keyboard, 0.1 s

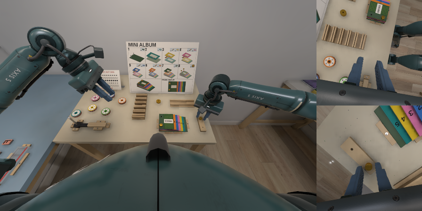R 226 459 312, -1 100 0, -87 0 49, 26. L -191 291 298, 43 90 0, 0 0 -100, 26. Base. Head 0 50. Camera 1293, 0 77 64, 100 0 0

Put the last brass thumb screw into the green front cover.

R> f2
